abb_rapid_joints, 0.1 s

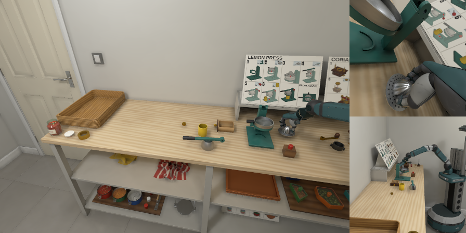R joints 7 36 75 31 -13, 744 -81 43, 1 -14 -99, 100 6 0, 38, tips 16 17 125, 21 72 125, 4 68 126. Torso joints 468. Base. Camera 25 779 725, 82 -21 -53, -27 -96 -3
MoveAbsJ [7.4,36.1,74.9,31.2,-13.4], vmax, fine, tool0;
g_MoveTo 38.5;
Set_thumb [16.2,16.5,124.5];
Set_index [21.1,72.0,124.7];
Set_middle [4.3,68.0,125.7];
Set_torso [467.8];
Set_base [0.0,0.0,0.0];

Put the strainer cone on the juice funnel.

MoveAbsJ [7.4,35.8,74.4,32.0,-13.4], vmax, fine, tool0;
g_MoveTo 23.6;
Set_thumb [17.3,46.7,116.4];
Set_index [20.1,59.8,121.6];
Set_middle [4.5,50.5,119.7];
